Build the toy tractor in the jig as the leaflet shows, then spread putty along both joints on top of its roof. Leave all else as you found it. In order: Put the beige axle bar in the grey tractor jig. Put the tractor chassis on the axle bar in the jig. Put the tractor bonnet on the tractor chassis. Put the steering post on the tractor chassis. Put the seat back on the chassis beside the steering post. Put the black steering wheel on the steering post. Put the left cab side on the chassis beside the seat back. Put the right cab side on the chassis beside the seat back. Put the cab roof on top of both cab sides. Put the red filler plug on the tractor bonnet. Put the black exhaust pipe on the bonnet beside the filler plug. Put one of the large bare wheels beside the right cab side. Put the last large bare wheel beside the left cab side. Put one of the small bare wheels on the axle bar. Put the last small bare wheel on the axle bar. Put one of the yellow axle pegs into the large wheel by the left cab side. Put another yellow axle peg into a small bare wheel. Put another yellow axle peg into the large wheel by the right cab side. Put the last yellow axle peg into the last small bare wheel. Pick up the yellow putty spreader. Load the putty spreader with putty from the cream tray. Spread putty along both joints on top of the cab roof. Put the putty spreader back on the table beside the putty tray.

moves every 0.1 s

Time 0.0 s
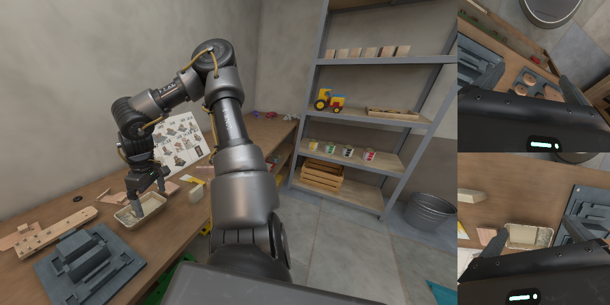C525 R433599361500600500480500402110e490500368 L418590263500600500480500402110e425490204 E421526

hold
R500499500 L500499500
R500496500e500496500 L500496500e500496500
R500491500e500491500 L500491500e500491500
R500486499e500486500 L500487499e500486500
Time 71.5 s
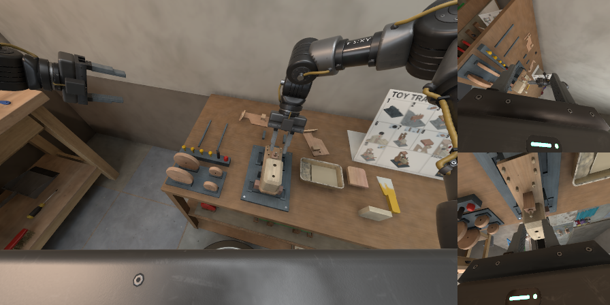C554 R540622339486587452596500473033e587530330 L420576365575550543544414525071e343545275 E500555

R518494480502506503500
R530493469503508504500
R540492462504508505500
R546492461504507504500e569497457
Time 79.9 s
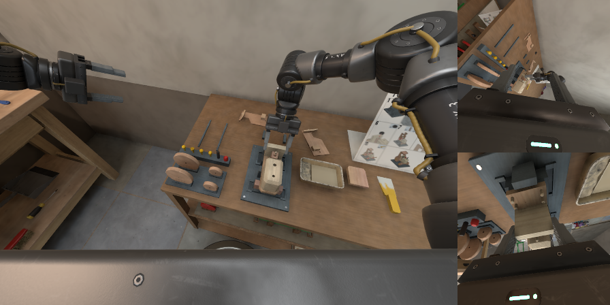C554 R541632347487586451597500475067e580539333 L419576365575551543544414525071e343545275 E500555

R500505500
R500506500
R500500501
hold
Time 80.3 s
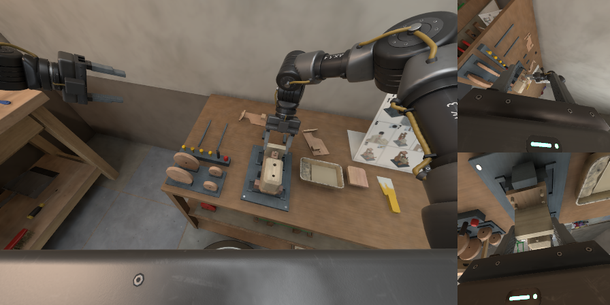C554 R541632347487586451597500475067e579540334 L419576365575551543544414525071e343545275 E500555

R500501500
hold
hold
hold
R501501500500500500513
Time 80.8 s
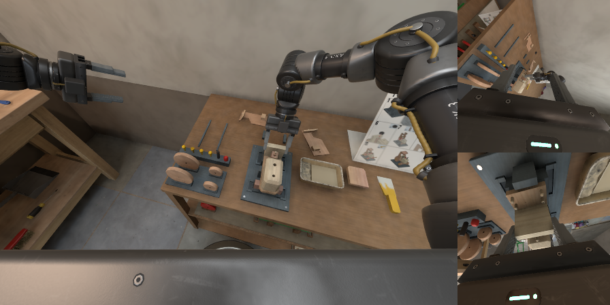C554 R541632347487586451597500475067e580539334 L419576365575551543544414525071e343545275 E500555

R500501499
hold
hold
R501499500
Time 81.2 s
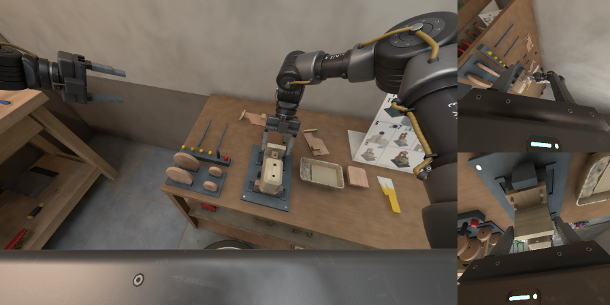C554 R541633347487586451597500475080e580540333 L419576365575551543544414525071e343545275 E500555

R500495500
R500488500
R500480500500501500500
R501474501
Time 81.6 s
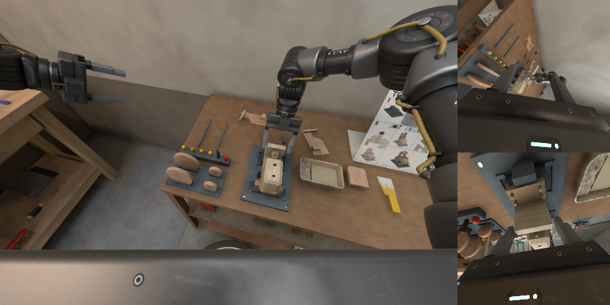C554 R541630347487586451597500475080e581537333 L419576365575551543544414525071e343545275 E500555

R503477505501504498500
R506487510502509495500
R510496516504516492500
R514500522506522490500
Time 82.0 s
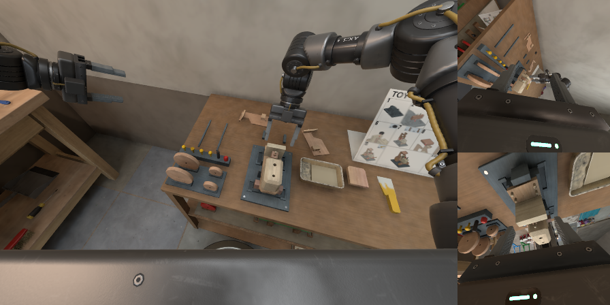C554 R543622350487589456593496464080e583533332 L420576365575550543544414525071e343545275 E500555

R516501526507526490500
R518501528507528490500
R517501528507528491500
R517501528507528492473
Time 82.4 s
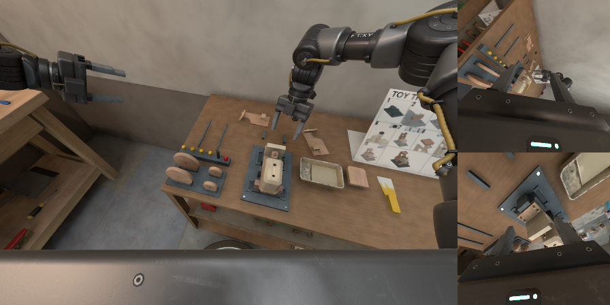C554 R550623361485594470572489431080e588534331 L419576365575551543544414525071e343545275 E500555

R516501527507528493500
R517501528507529494500
R516500528507529495500
R517500528507529496500
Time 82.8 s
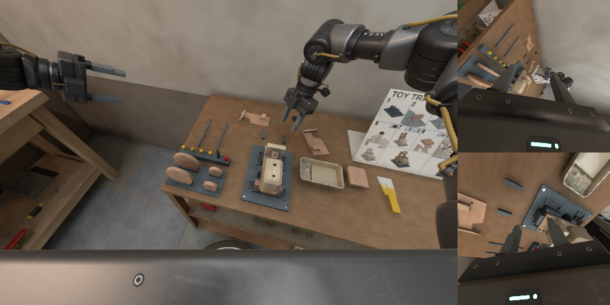C554 R556623373485598485538492408053e592536329 L419576365575551543544414525071e343545275 E500555

R516500527507528497500
R516500527507528498500
R516500527507528499500e510505497
R517500528507530500500e509504497
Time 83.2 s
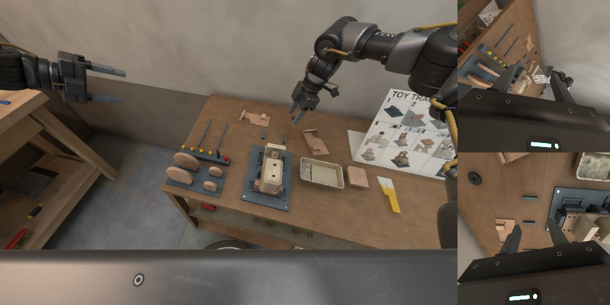C554 R563623384485599500499500400053e597539328 L419576365575551543544414525071e343545275 E500555

R517500528507529501500
R517500528507529502500
R517499528508529504500
R517500527508529505500
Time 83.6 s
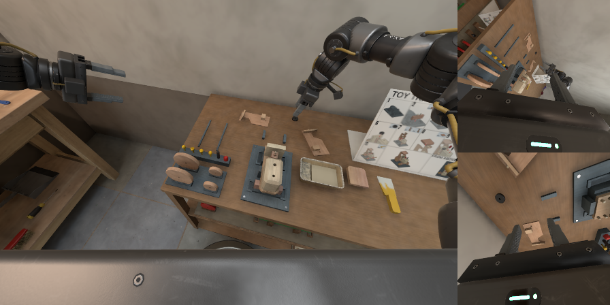C554 R569623394485598514463507407053e600542327 L419576365575551543544414525071e343545275 E500555

R518499528507529506500
R516499528507528507500
R516501527507528507500
R517504527507528508500
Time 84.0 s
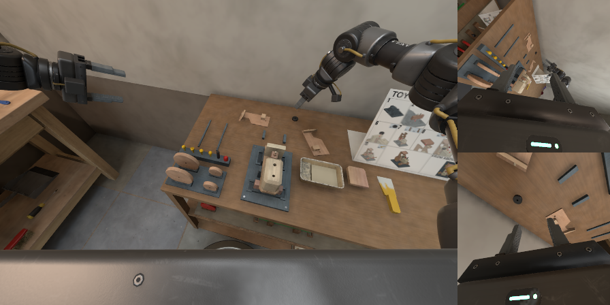C554 R576623406486594531426510434053e603547326 L419576365575551543544414525071e343545275 E500555

R517513527507527510500
R517524527508526511500
R514536523507522510500
R511544518505517508500
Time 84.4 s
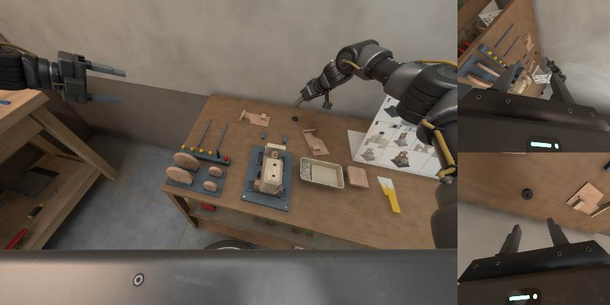C554 R583631417487589544406503465053e603557326 L419576365575551543544414525071e343545275 E500555

R506547512504511505500
R502545505
R500536501
R499525500
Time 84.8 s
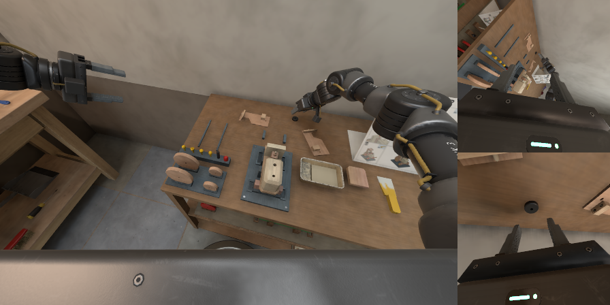C554 R585647419487587548403500475053e598570327 L419576365575551543544414525071e343545275 E500555

R500514500
hold
hold
hold
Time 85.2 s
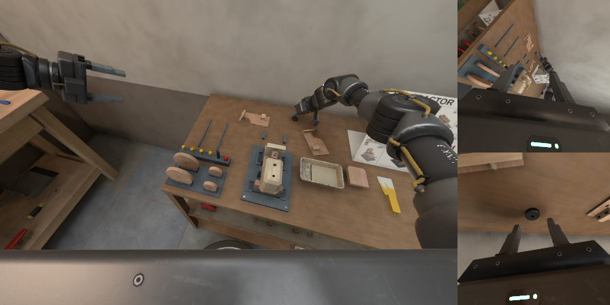C554 R585652420487586549403500475053e597572327 L419576365575551543544414525071e343545275 E500555

R500501500
R499505500
R498510500
R499513500
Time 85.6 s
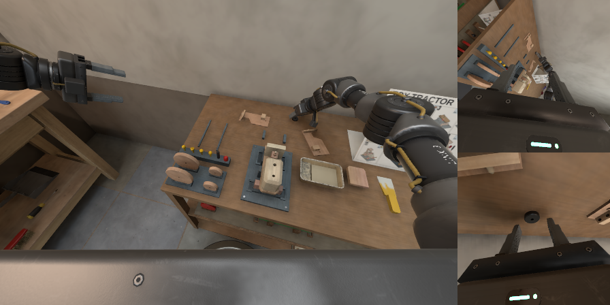C554 R584655420487586549403500475053e596573327 L419576365575551543544414525071e343545275 E500555

R500512501
R500509500
R500506500
hold
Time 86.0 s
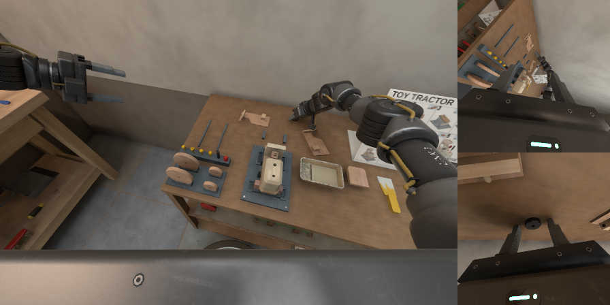C554 R584658420487586549403500475053e593576327 L419576365575551543544414525071e343545275 E500555

R500501500499500500466
hold
hold
hold
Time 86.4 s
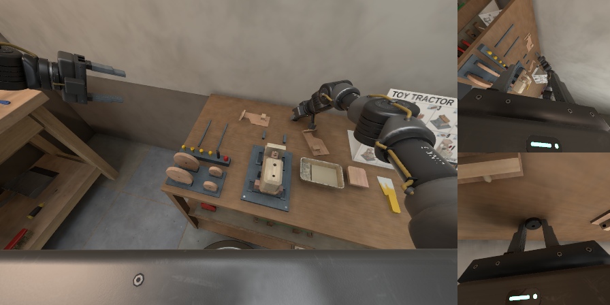C554 R585658420487587548403500475031e591576328 L420576365575551543544414525071e343545275 E500555

hold
hold
R500499500
R500493500
R500486500500499500500e511487498
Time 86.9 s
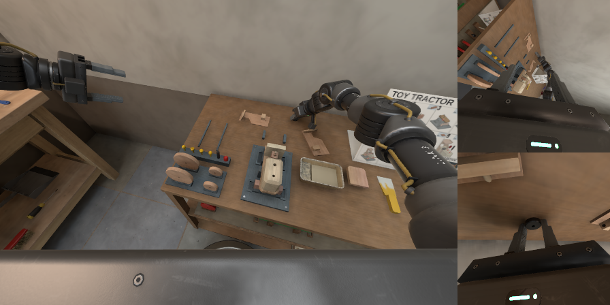C554 R584658420487587548403500475030e592576328 L419576365575551543544414525071e343545275 E500555

R498483498500497500500
R496484494499493500500
R491484488497485500500
R487482483496478499500
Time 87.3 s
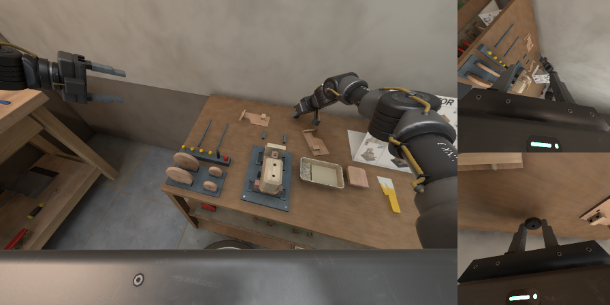C554 R583651418483588545406500465030e597570327 L419576365575551543544414525071e343545275 E500555

R483480479496473498500
R480479475496470498500
R480480472496469498500
R480481471497469498500
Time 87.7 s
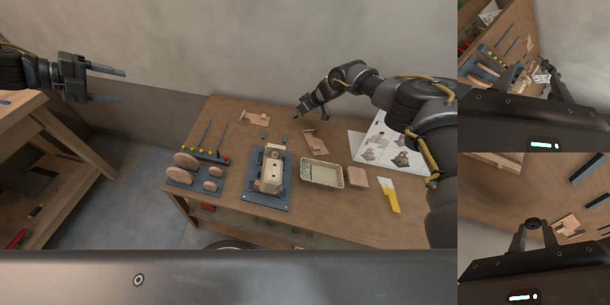C554 R576644410471590533424500435030e601561327 L419576365575551543544414525071e343545275 E500555

R480481470497469499500
R480481469497469499500
R479482468498468499500e499475500
R479483466498468499500
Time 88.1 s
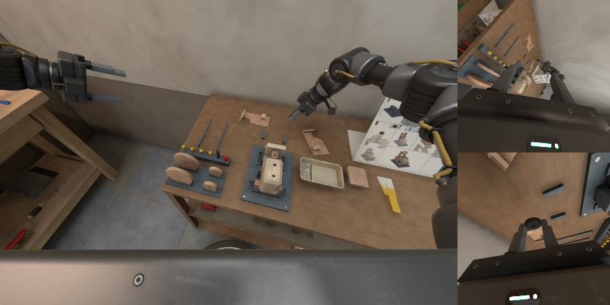C554 R567636396462592514463499407030e603553326 L419576365575551543544414525071e343545275 E500555

R479483465498468500500
R480483466498469500500
R481484466499469500500
R481485465499469501500
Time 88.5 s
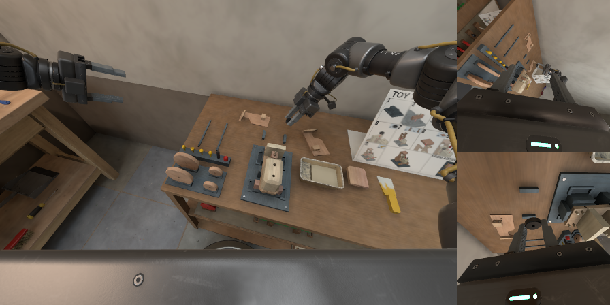C554 R559629382461592495505497400030e602544326 L419576365575551543544414525071e343545275 E500555

R480486464499468502500
R481486464498468502500
R482487465498469502500
R482488465498469502500
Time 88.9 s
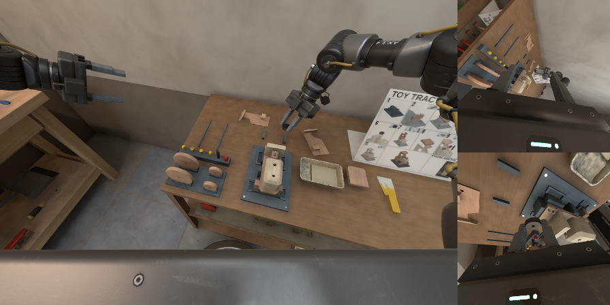C554 R553624370464591480542496409030e598537327 L419576365575551543544414525071e343545275 E500555

R482490464498469502500
R483490464498469503500
R483491463498469504500e481480502
R485492465498470504500e480485503
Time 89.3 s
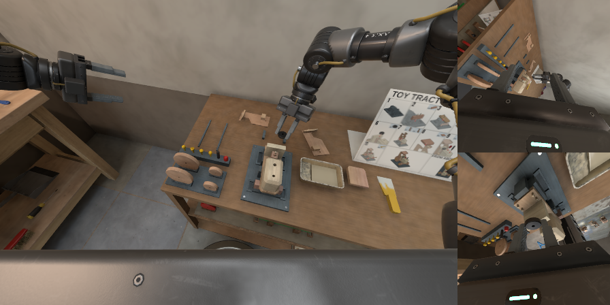C554 R545620355473589464577497436030e592529328 L419576365575551543544414525071e343545275 E500555

R486494467498471503500e482493504
R487496470497474503500e483496504
R491501478498482502500e486497503
R494505487499489501500
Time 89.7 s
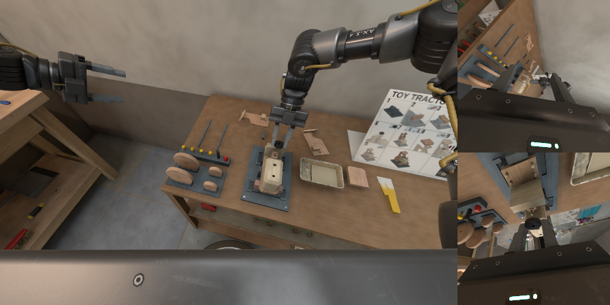C554 R540619342486587452596500471030e585527329 L420576365575551543544414525071e343545275 E500555

R498510494499495501500
R499513498
R501510500
hold
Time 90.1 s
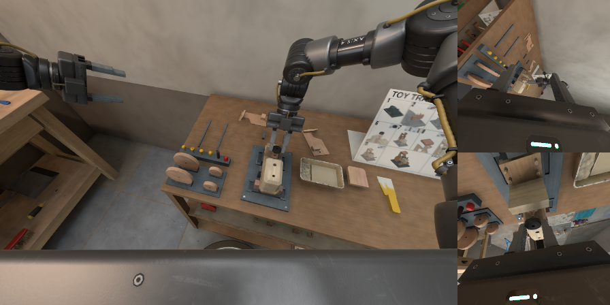C554 R539623340488586451597500476030e583529331 L419576365575551543544414525071e343545275 E500555

R500500500
hold
R500500500
R500501500
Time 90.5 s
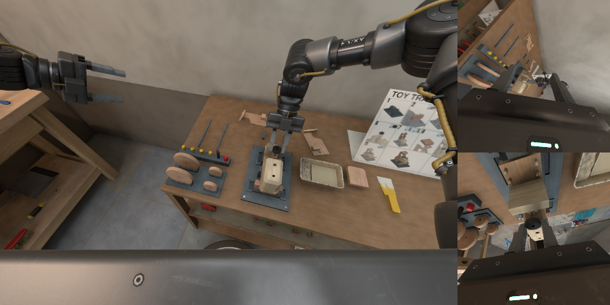C554 R539623340487586451597500476030e584529331 L420576365575551543544414525071e343545275 E500555

R501502500501500500500
R500504500
R500505500
R500506500
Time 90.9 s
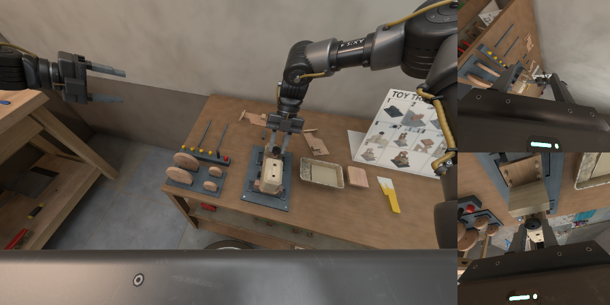C554 R539624340487587452597501476030e584530331 L419576365575551543544414525071e343545275 E500555

R501506500
R500506500
R500506500
R500506499
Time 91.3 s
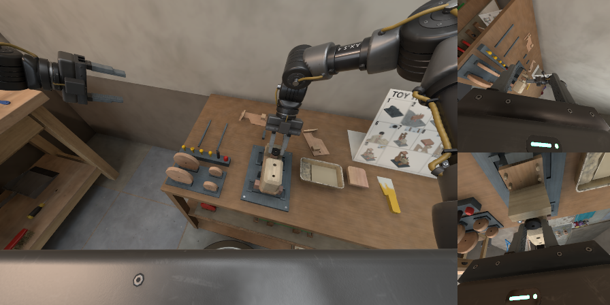C554 R539627340487587452597500476030e584532331 L419576365575551543544414525071e343545275 E500555

R500506499
R500506500
R500505500
R500505500
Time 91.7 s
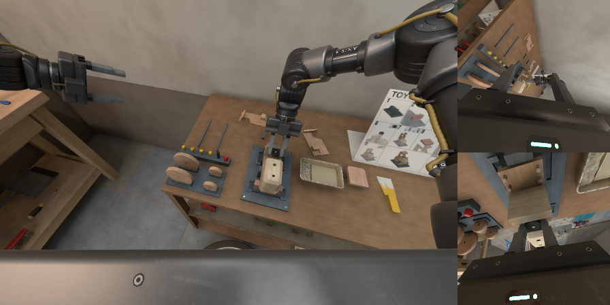C554 R539628341488587452597500476030e583533332 L419576365575550543544414525071e343545275 E500555

R500500500
hold
hold
hold
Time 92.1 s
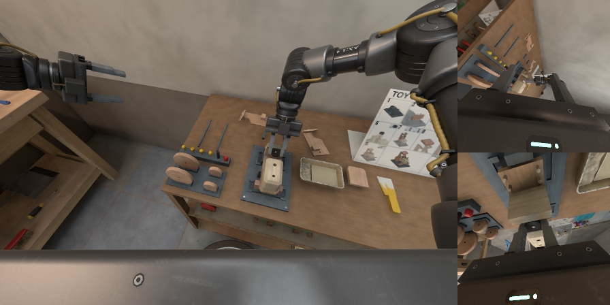C554 R539628340488587452597500476030e584533331 L419576364575551543544414525071e343545275 E500555

hold
hold
R500500500500500500511
hold
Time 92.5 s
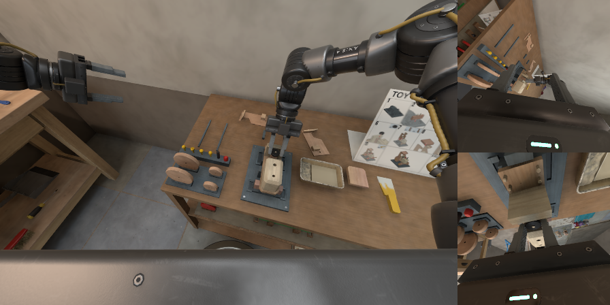C554 R539628340488587452597500476030e584533331 L419576365575551543544414525071e343545275 E500555

hold
hold
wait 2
R501496500
R501489500
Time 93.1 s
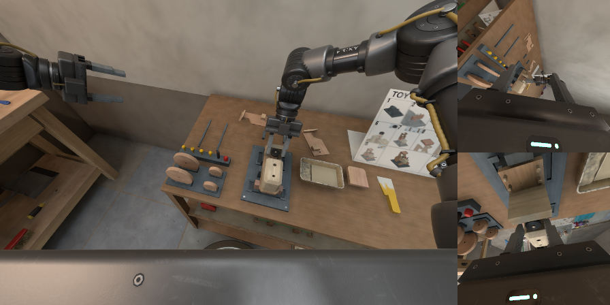C554 R539628340488587452597500476041e584533331 L419576365575551543544414525071e343545275 E500555

R500482500
R500477500
R500476500
R500476500
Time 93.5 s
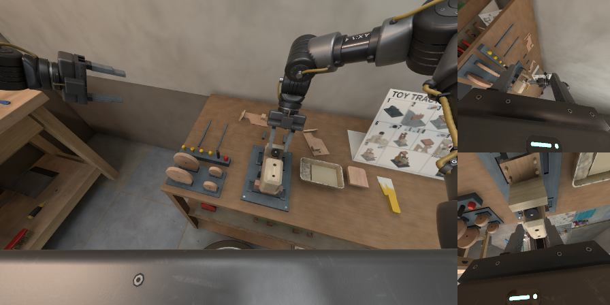C554 R539619340487587452597501476041e585527330 L420576365575551543544414525071e343545275 E500555

R500482500
R500490500
hold
hold
B500500501
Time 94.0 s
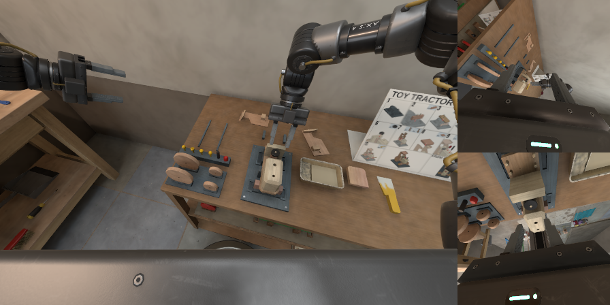C554 R539615340488587452597500476041e585524329 L419576365575551543544414525071e343545275 E500555

B500500510
B500500527
R498500500 L498500499 B500500546
B500500558
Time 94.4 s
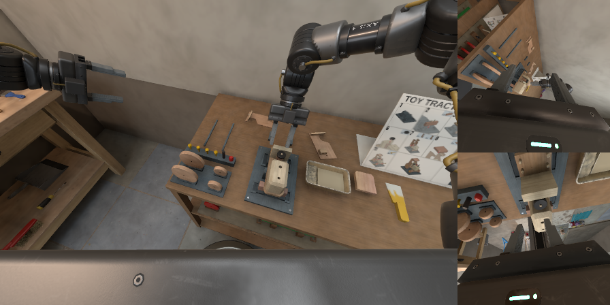C554 R539615340487587452597501476041e584524329 L419576364575551543544414525071e342545275 E500555

L496500498 B500500564
B500500560
B500500550
L503499500 B500500533
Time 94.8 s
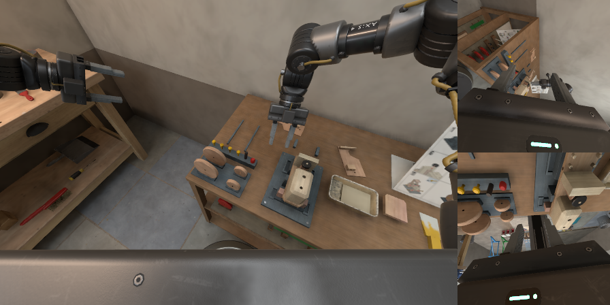C554 R539615340488587452597500476041e585524329 L419576364575550543544414525071e343545275 E500555

L503499501 B500500514
R503500500 L504500502
hold
hold
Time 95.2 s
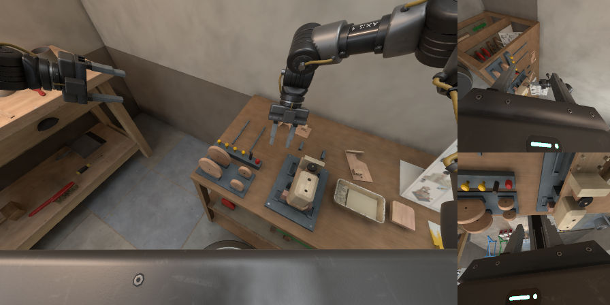C554 R539615340488587452597500476041e585524329 L420576365575551543544414525071e343545275 E500555

hold
hold
hold
hold
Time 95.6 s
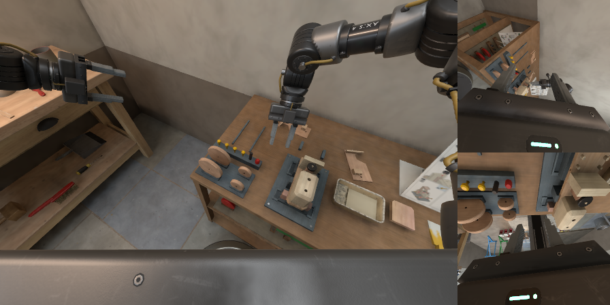C554 R539615340488587452597500476041e585524329 L420576365575550543544414525071e343545275 E500555

R501500499500500501540
R500499494501503503540
R499498487502507506540
R502497476505512511540
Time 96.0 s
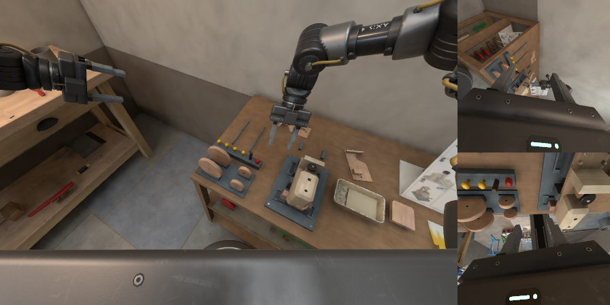C554 R539614338482587454596504472058e592525327 L420576365575550543544414525071e343545275 E500555

R509497466509515515538
R523500462515515517500
R536503464520512515500
R549507472522506509500
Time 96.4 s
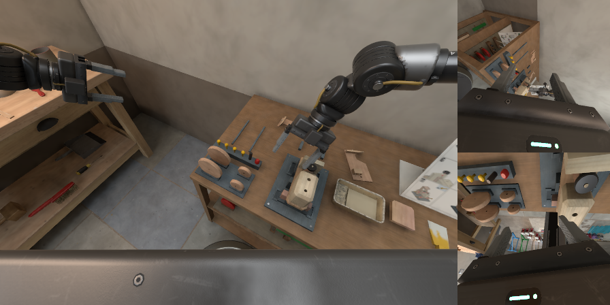C554 R546615325458587476586530458096e626533308 L419576365575551543544414525071e343545275 E500555

R558510482522500503500e559514431
R563513494520495497500
R566515502518492492500
R567516509515490489500
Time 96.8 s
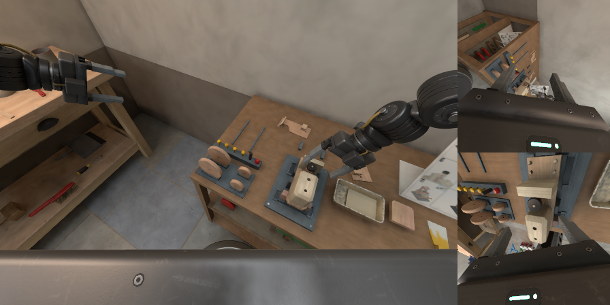C554 R571619321459591500588539472096e646539283 L420576365575550543544414525071e343545275 E500555

R567516514512489487500
R566516518508489486500e505501486
R564516522505489485500e501498497
R562515527503490484500
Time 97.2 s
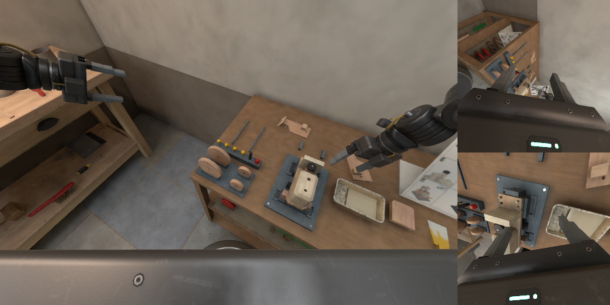C554 R594625326473596508595528489096e649541275 L419576365575551543544414525071e343545275 E500555

R560516529500492484500
R558517533498494485500
R556519536496495486500
R551521540494498488500
